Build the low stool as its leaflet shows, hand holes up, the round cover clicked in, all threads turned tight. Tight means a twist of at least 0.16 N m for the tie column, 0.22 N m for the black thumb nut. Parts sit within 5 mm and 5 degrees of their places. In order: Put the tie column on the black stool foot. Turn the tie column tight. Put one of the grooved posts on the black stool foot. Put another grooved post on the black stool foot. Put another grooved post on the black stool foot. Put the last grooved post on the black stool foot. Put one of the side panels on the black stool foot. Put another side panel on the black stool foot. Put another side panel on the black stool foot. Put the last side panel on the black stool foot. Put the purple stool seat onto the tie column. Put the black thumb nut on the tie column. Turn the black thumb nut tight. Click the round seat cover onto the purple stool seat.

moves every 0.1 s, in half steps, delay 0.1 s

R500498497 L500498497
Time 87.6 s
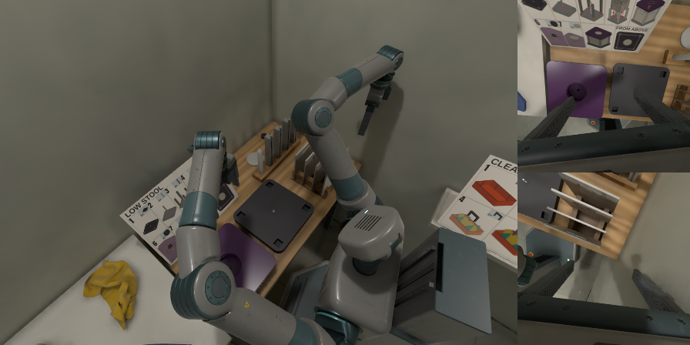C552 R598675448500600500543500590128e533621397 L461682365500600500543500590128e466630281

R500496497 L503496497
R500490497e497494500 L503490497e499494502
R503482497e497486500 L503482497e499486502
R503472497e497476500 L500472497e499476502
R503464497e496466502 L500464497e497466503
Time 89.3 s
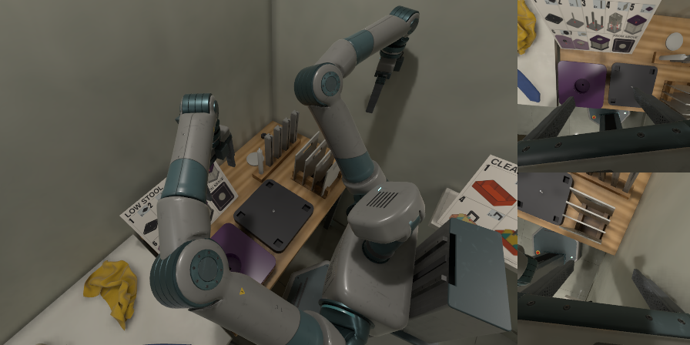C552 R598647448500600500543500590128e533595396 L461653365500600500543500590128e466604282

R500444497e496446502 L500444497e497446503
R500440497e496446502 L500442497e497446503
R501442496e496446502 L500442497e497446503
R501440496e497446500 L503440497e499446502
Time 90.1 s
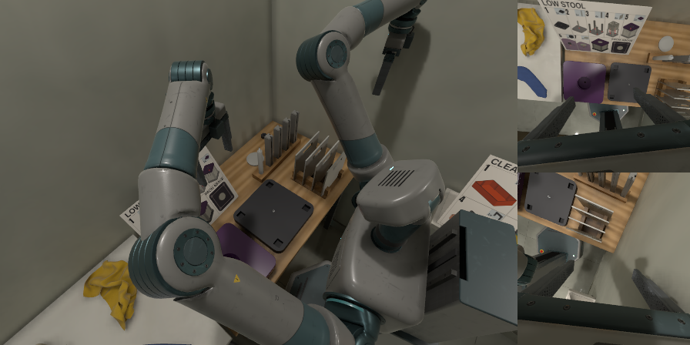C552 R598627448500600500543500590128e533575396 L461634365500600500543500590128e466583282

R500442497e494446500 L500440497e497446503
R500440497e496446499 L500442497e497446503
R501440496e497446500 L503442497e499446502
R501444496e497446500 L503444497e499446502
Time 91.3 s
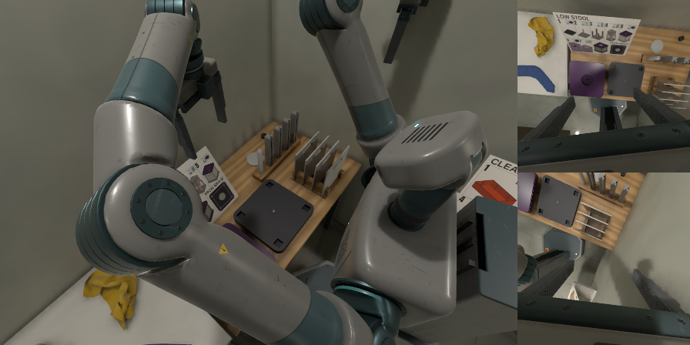C552 R598601448500600500543500590128e533549396 L461607365500600500543500590128e466558282

R500448497e494446500 L501448498e496446502
R500452497e493448502 L501454498e494448500
R501462496e493458502 L500462497e496458502
R501470496e496472502 L501472496e497470500
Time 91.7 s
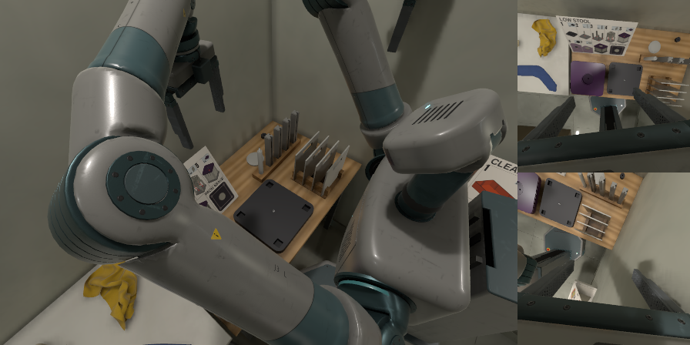C552 R598592448500600500543500590128e533538397 L461598365500600500543500590128e466547282

Re496486502 L501482496e499484502
R503488497 Le499494502
hold
hold
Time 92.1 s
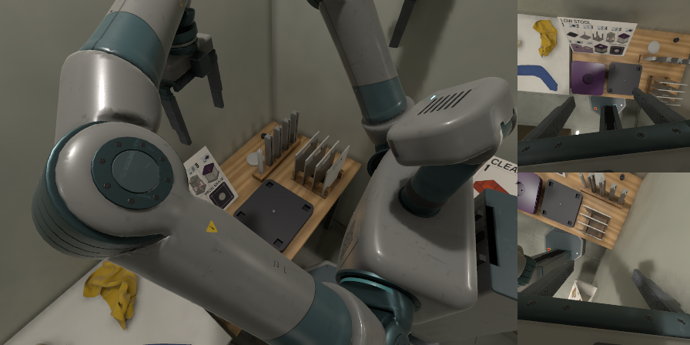C552 R598590448500600500543500590128e533536397 L461597365500600500543500590128e466545281

hold
B500501500
B499508496
B497520490
B494534483
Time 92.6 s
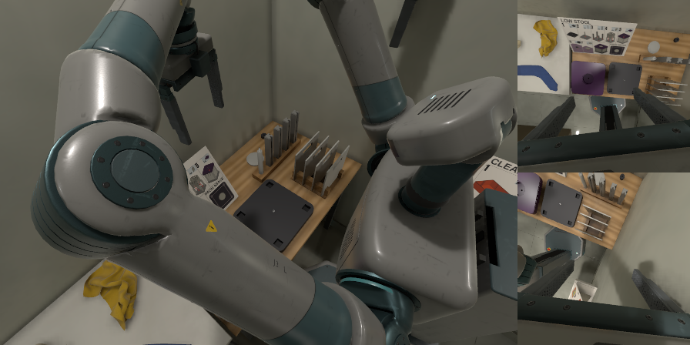C552 R598590448500600500544500590128e533536396 L461597365500600500544500590128e465545281

B492546478
B492555474
B492559472
B491559472
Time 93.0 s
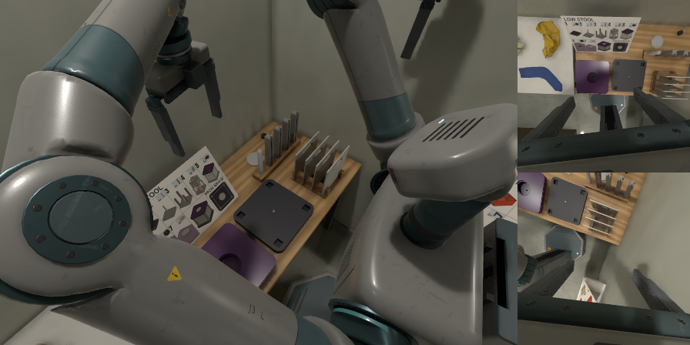C552 R602590428500600500549500587128e533536380 L460596354500600500549500587128e458545269

B491555473
B493547476
B495536482
B497523489
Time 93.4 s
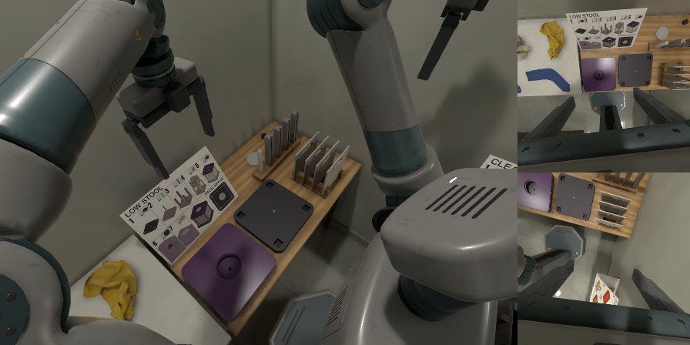C552 R603589402500600500556500583128e532536362 L456596340500600500556500583128e449545257

B498510496
L506498506
hold
hold
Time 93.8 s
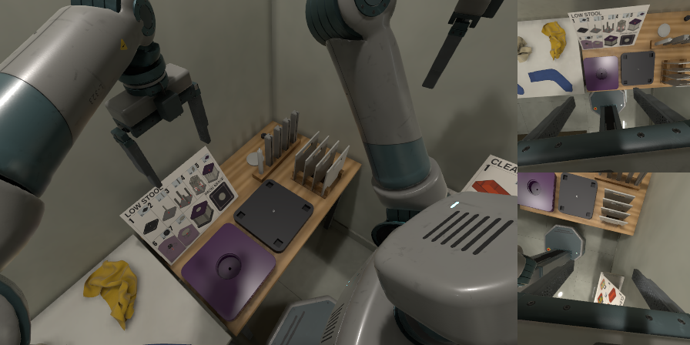C552 R603590397500600500558500582128e531536357 L455596337500600500558500582128e446545254

hold
hold
hold
hold
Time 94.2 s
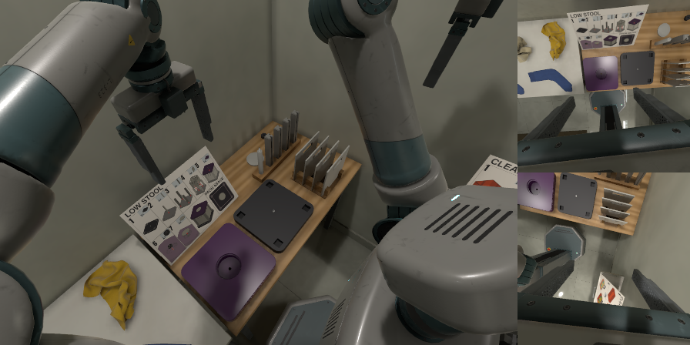C552 R604590397500600500558500582128e531536356 L455596337500600500558500582128e446545254

hold
hold
hold
hold
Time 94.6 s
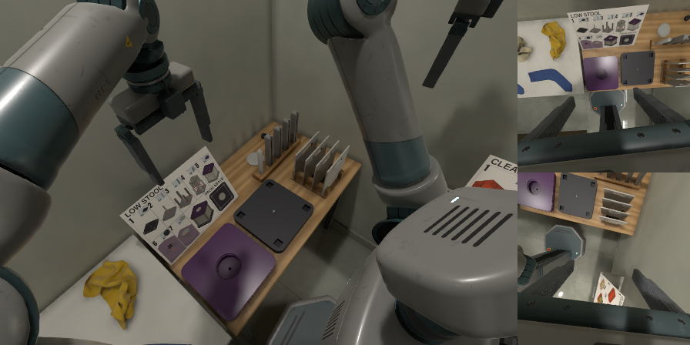C552 R604590397500600500558500582128e531536356 L455596337500600500558500582128e446545254

hold
hold
R502498497
R505500496500502500500
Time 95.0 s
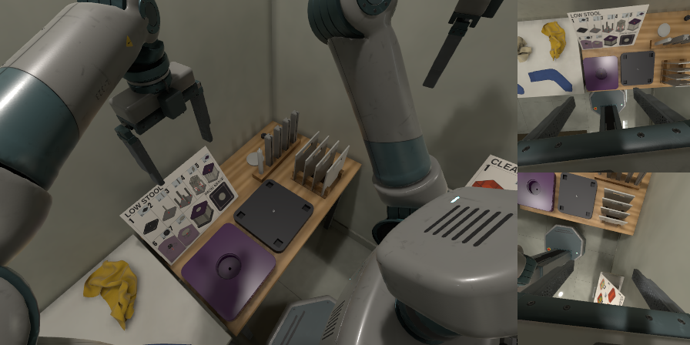C552 R604590397500600500558500582128e531536356 L455596337500600500558500582128e446545254

R511500493500504500500
R515500491498508499500e498508518
R522500488498510499500e500512526
R526502485498514499500e501516533
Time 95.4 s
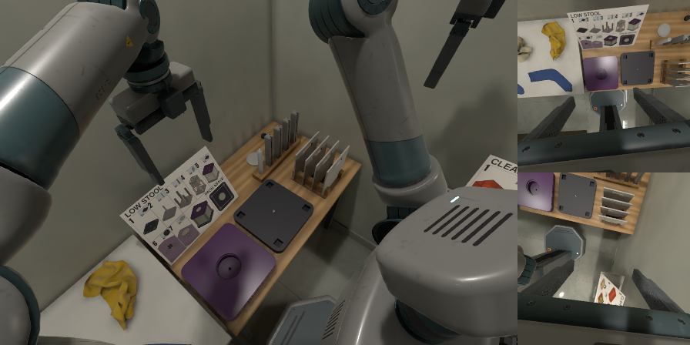C552 R605590396500600500559500581128e532536357 L455596337500600500558500582128e446545254

R530502481498516499500e504516535
R535502477497518498500e505518541
R542500474498520496500e508522547
R544500471498524496500e510526553
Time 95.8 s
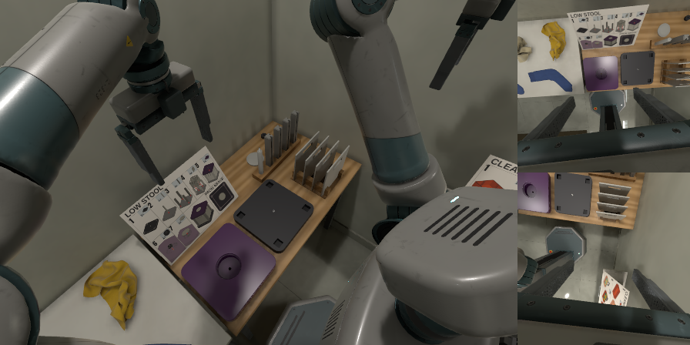C552 R610591394501600498567501574128e533539365 L455596337500600500558500582128e446545254

R548500468497528493500e512528557
R549498462497530493500e514532561
R551496459496532491500e517536564
R550494453496534491500e521540569
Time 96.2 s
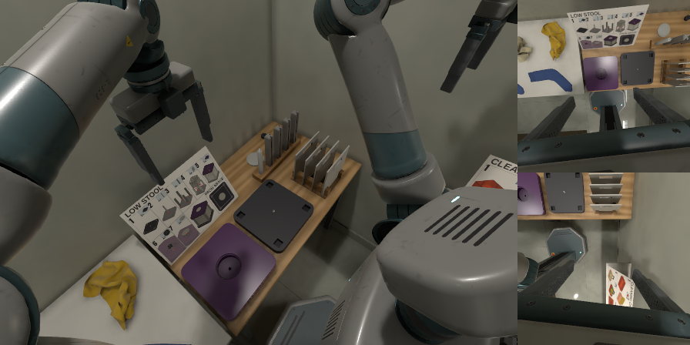C552 R618591389504600497577499563128e536543374 L455596337500600500558500582128e446545254

R549490451496536488500e523544573
R548486445497538486500e526550575
R547482442496540483500e530554577
R543478437497542482500e534558578
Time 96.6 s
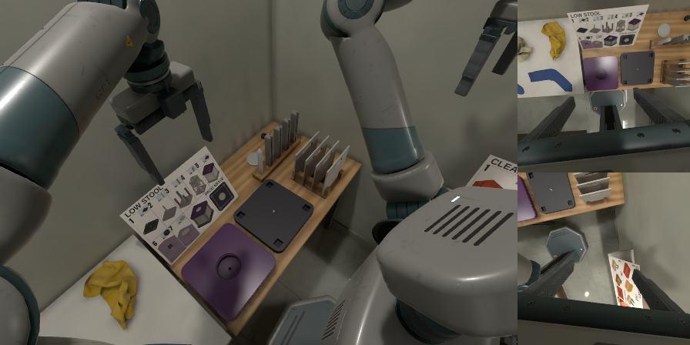C552 R625590383508599494587496549128e540548382 L455596337500600500558500582128e446545254

R538474434497544479500e538562580
R532468433497544475500e542568580
R525464433496544472500e546572578
R516458432497546470500e551576577
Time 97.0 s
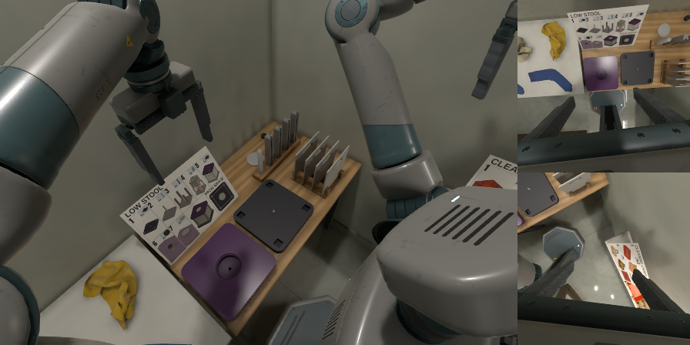C552 R632585372519598489596484523128e548559398 L455596337500600500558500582128e446544254

R508454434497546467500e558580574
R500450436497546463500e562584571
R489448439495546459500e567588567
R478444444494546456500e571590563
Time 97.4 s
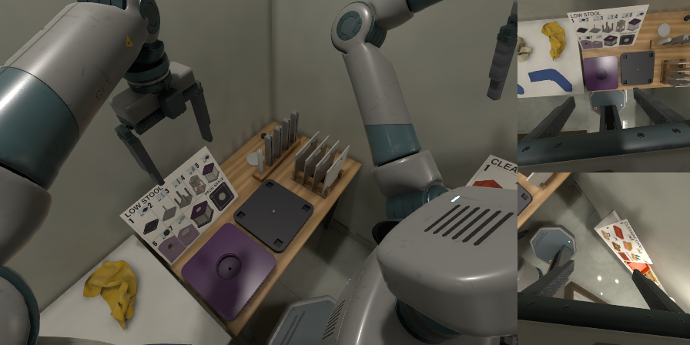C552 R634579363532593483595468502128e555568406 L455596337500600500558500582128e446545253

R468444449493544454500e577590557
R458444458493544451500e584588550
R449446464492544448500e589592546
R440450468490546447500e597586537
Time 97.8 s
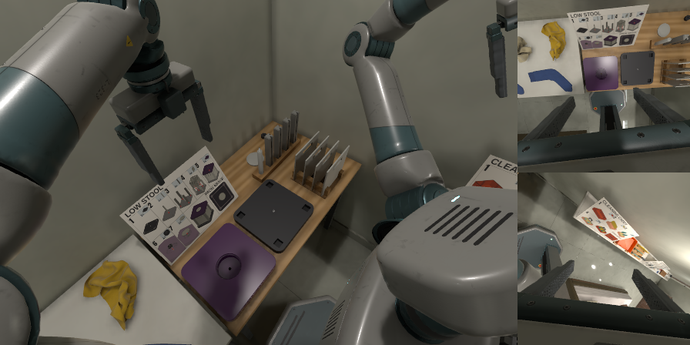C552 R629570355549582470581445481128e567582416 L455596337500600500558500582128e446545253

R429458470492552448500e607580529
R421470468497562448500e618572519
R411486466502572452500e624562509
R404504464508584453500e628556499
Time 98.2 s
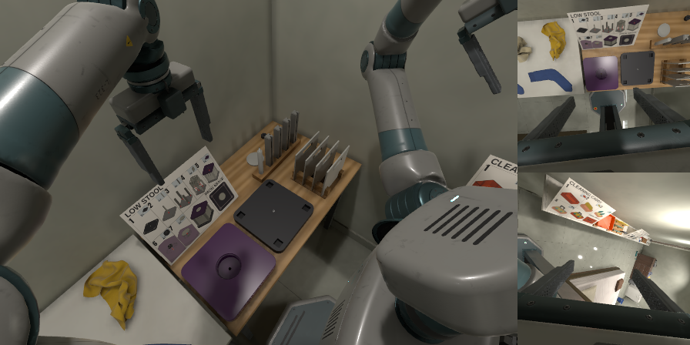C552 R616563350560561448548421462128e589597421 L455596337500600500558500582128e446545253

R398520467515594453500e631548489
R391536475519604451500e632544481
R387550489522612450500e633540472
R387564508523618448500e633544464
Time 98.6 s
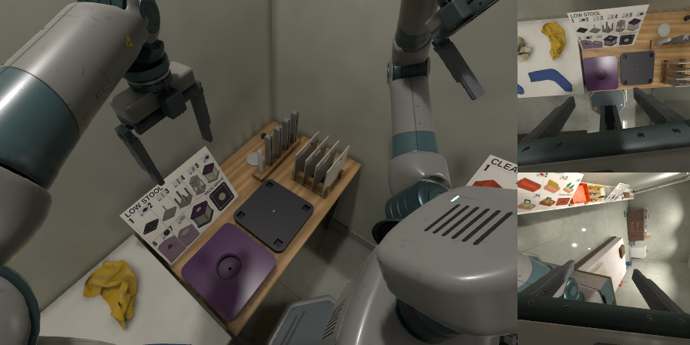C552 R602565346546552428506417444128e604603420 L455596337500600500558500582128e446545253

R391574529522620445500e632548457
R398584550519620443500e628548450
R409594571512618442500
R418608590506618440500
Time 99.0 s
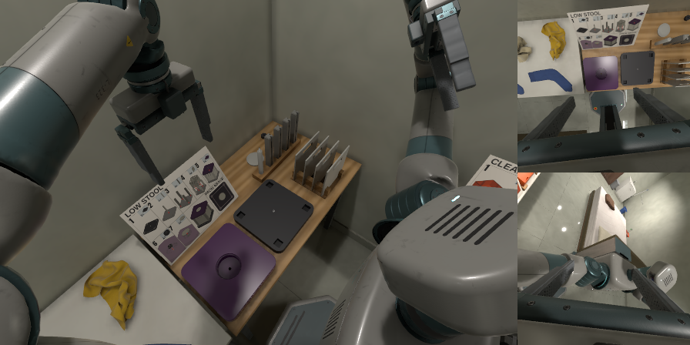C552 R582578350506552415439434455128e630612412 L455596337500600500558500582128e446545253

R425622609502618440500e605564440
R431632622501610442500e587560443 Le503504507
R432638629503598446500e559548459 Le503502507
R427636629511578455500e528528477
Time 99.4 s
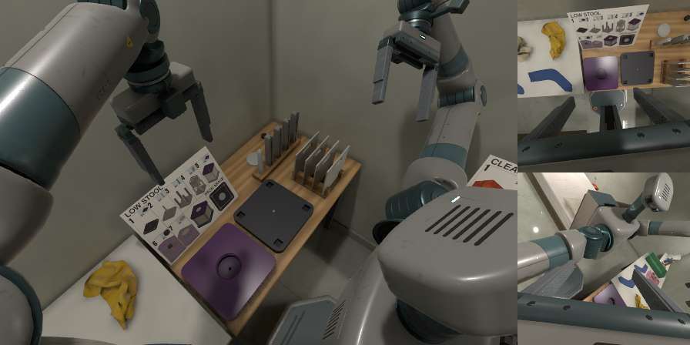C552 R570598368472557423408462505128e646622402 L455596337500600500558500582128e446545253

R416632624522556464500e497506505
R403624619533530473500
R392614610542508481500
R387604595548490487500
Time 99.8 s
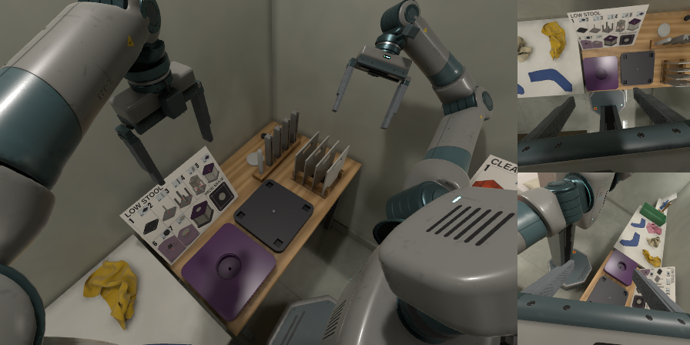C552 R558617386463568437407478530128e645623403 L455596337500600500558500582128e446545253

R388592581550478491500e401460557
R395582567548470495500e402460552
R400572558545468495500
R405568551543466496500
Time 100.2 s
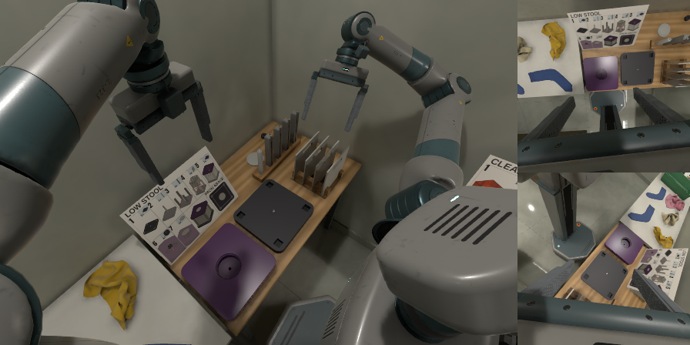C552 R539635402475585454403479513128e627615414 L455596337500600500558500582128e446544253

R409564545541464495500
R412562540538464495500
R417560536535464496500
R422556532533464497500
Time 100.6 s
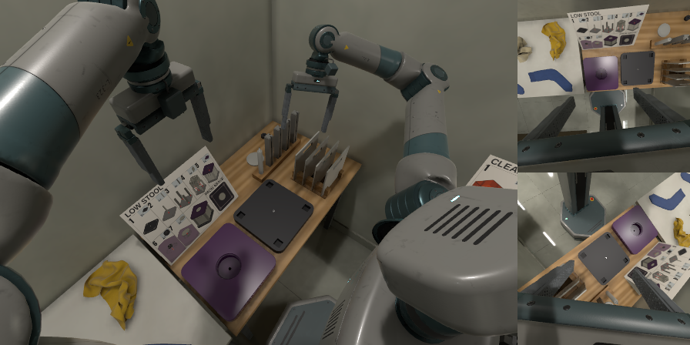C552 R526645409485593467402481492128e615612418 L455596337500600500558500582128e446544253

R427552527530464497500
R431548523528466496500
R436544519525468497500
R443540516523470498500
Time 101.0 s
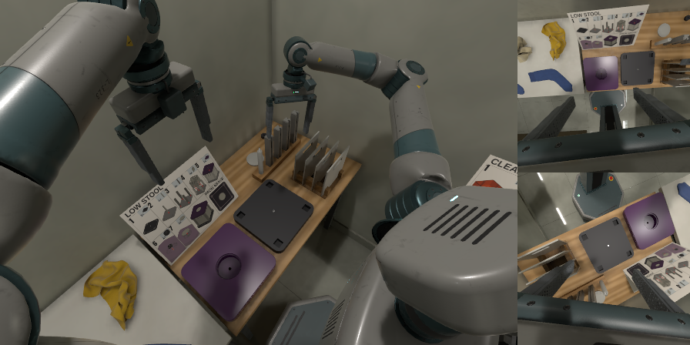C552 R514655414493598481406487470128e601611422 L455596337500600500558500582128e446544253

R449538513521474497500
R456534510518476497500
R460530508517478496500
R466524505514480497500e456496503
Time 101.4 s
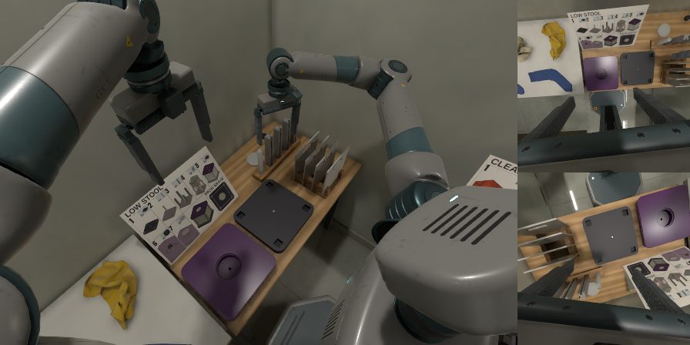C552 R505662417497600491411494454128e591611423 L455596337500600500558500582128e446544253

R470520503511484497500
R476514501510486499500
R481512500507490500500
R488508500504492500500
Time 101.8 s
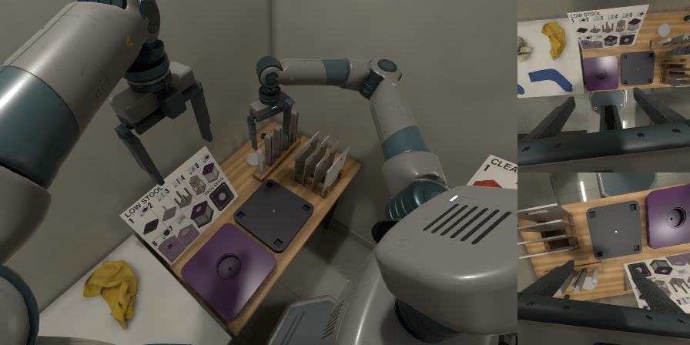C552 R500666418500600498417499445128e585611424 L455596337500600500558500582128e446544253

R494504499503496499500
hold
R499498497
hold
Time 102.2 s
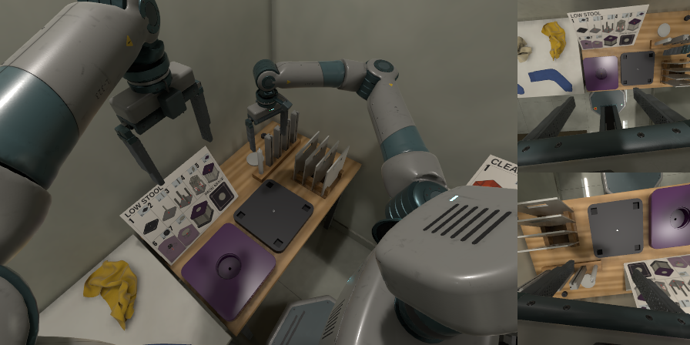C552 R498667419500600500418500442128e583611424 L455596337500600500558500582128e446544253

hold
hold
hold
R501494494
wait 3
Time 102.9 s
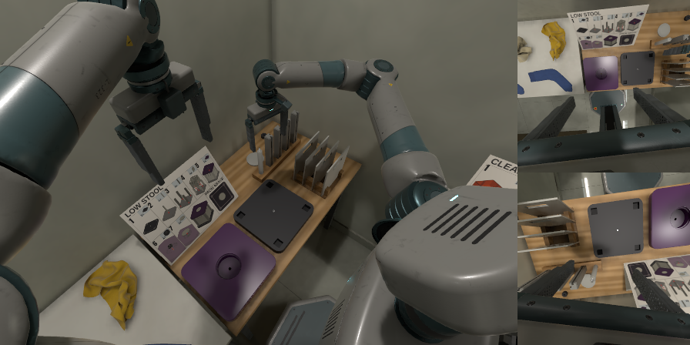C552 R498667418500600500418500442128e583611424 L455596337500600500558500582128e446544253

hold
R495512511500472500491 L497522489
R490526527500444500479 L494548482500502500496
R485542540500418500500 L489586472
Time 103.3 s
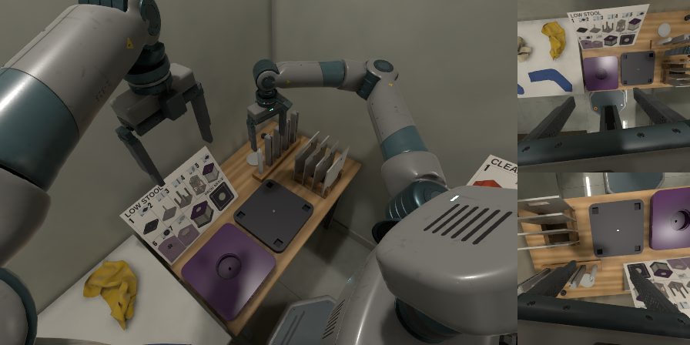C552 R498668419500600500423500437107e583611424 L455598336500600500558500582128e446544253

R482550548500406500489 L483614463500502500500e446538469
R481552549500400500500 L481636458500504500500e441544466
R483554551502396501489 L480646452500504500495e440548468
R483552551501394503500 L483652452e440554472
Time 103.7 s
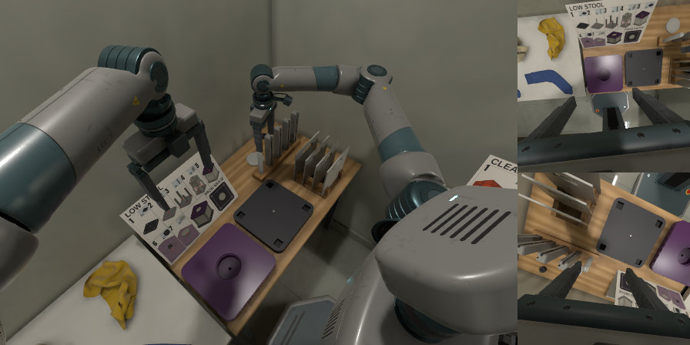C552 R495677428501600499472500404085e580616424 L452620331500600500559501581119e436551247

R483552553501394503488 L483652452501504498497e442558476
R482552552502396501500 L483652452e444562480
R482554552502396501489 L481652451501504498497e447566483
R482556552502396501500 L481652451500504500500e449568487
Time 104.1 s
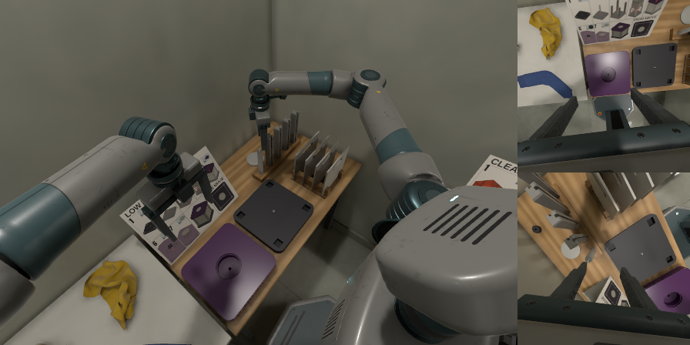C552 R492686437500600500530500405062e576620425 L449645323500600500561500579113e427560242

R483558551500398500496 L481654451500504500500e450570493
R486564541502416501500 L482654453500504500500e453574499
R491566530502438501500 L482654456500504500496e456576503
R495550516502462501500 L485654460e458582507
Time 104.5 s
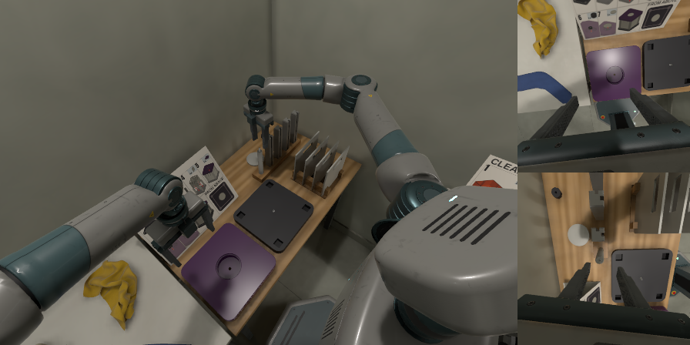C552 R489695444500600499569499428058e573623424 L446667317500600500562500578109e421569241

L487654464e461586514
L490656470e466590524
L494658475502502501500e469594530
L496660483e468614532
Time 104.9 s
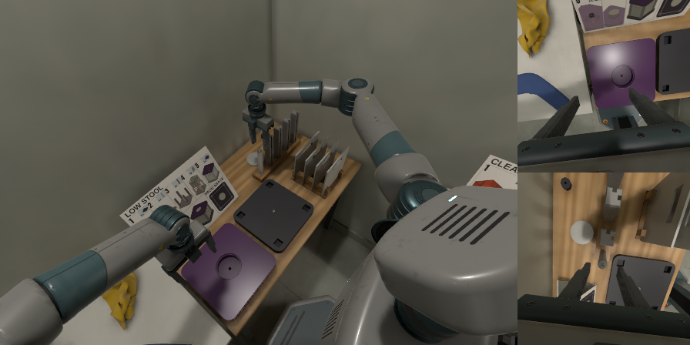C552 R489700446500600500577500437058e572626424 L443696312500600500563500578109e414586245

R501498498 L497660489e467634527
L500656493e472642523
L500650496e477652514
L500628496e486632510
